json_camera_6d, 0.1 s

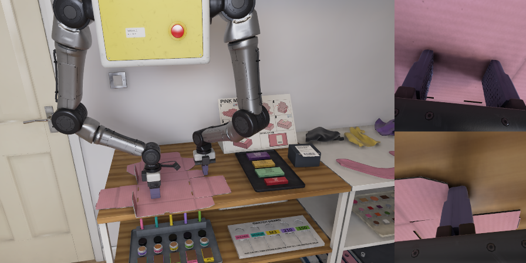R 36 185 1322, 6 93 37, 98 -12 14, 0. L -176 248 1185, 3 93 37, 16 36 -92, 64. Base. Camera 677, -3 -93 -37
{"right": {"position": [0.036, 0.185, 1.322], "rotation": [-0.169, -0.357, 0.918, 0.984, -0.115, 0.137], "gripper": 0.000}, "left": {"position": [-0.176, 0.248, 1.185], "rotation": [0.986, -0.091, 0.138, 0.161, 0.360, -0.919], "gripper": 0.064}, "base": [0.000, 0.000, 0.000]}

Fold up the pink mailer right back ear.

{"right": {"position": [0.034, 0.177, 1.318], "rotation": [-0.170, -0.359, 0.918, 0.981, 0.031, 0.193], "gripper": 0.000}, "left": {"position": [-0.176, 0.254, 1.187], "rotation": [0.986, -0.093, 0.136, 0.161, 0.362, -0.918], "gripper": 0.064}, "base": [0.000, 0.000, 0.000]}
